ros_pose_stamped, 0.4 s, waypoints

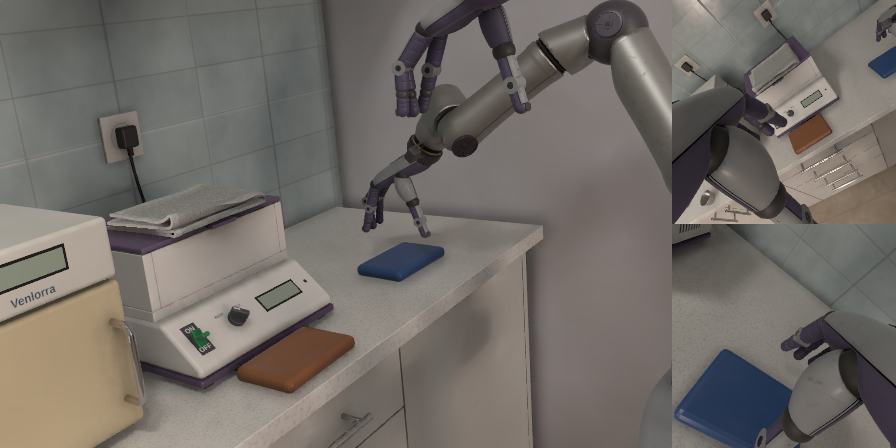R 578 -397 958, 0 -1 -100, 96 -28 0, 106, tips 16 -12 136, 28 115 137, 5 116 138, -18 116 134. L 318 46 1249, 0 0 -100, -98 19 0, 106, tips 17 12 136, 28 -115 137, 6 -116 138, -18 -116 134. Camera 104 892 1368, 40 -87 -27, -91 -39 -10
right_pose: {position: {x: 0.5781, y: -0.3975, z: 0.9577}, orientation: {x: 0.801, y: 0.599, z: -0.002, w: 0.003}}
right_gripper: {position: 0.1056}
right_thumb: {thumb_x: 0.0164, thumb_y: -0.0122, thumb_z: 0.1357}
right_index: {index_x: 0.0284, index_y: 0.1148, index_z: 0.1373}
right_middle: {middle_x: 0.0055, middle_y: 0.1158, middle_z: 0.1378}
right_ring: {ring_x: -0.0176, ring_y: 0.1158, ring_z: 0.1339}
left_pose: {position: {x: 0.3176, y: 0.0465, z: 1.2487}, orientation: {x: 0.636, y: -0.772, z: 0.000, w: 0.000}}
left_gripper: {position: 0.1056}
left_thumb: {thumb_x: 0.0165, thumb_y: 0.0121, thumb_z: 0.1358}
left_index: {index_x: 0.0284, index_y: -0.1149, index_z: 0.1373}
left_middle: {middle_x: 0.0055, middle_y: -0.1156, middle_z: 0.1378}
left_ring: {ring_x: -0.0176, ring_y: -0.1160, ring_z: 0.1338}

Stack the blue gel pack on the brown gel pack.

right_pose: {position: {x: 0.5747, y: -0.3925, z: 0.8902}, orientation: {x: 0.798, y: 0.602, z: 0.002, w: 0.005}}
right_thumb: {thumb_x: 0.0164, thumb_y: -0.0121, thumb_z: 0.1357}
right_index: {index_x: 0.0284, index_y: 0.1147, index_z: 0.1373}
